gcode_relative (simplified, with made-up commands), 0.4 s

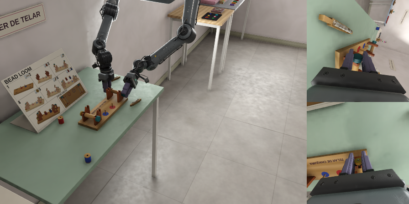R 603 -52 58, 1 0 -100, -100 -3 -1, 23. L 598 66 58, 88 2 -47, 47 0 89, 28. Base. Camera 1778 798 952, -75 -35 -57, -43 90 1

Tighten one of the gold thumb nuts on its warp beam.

T1 G91 G1 X2.2 Y0.7 Z3.3 A0.0 B0.0 C0.0 S35.4
T2 G91 G1 X1.4 Y-0.8 Z3.0 A-0.3 B0.0 C0.1 S41.3
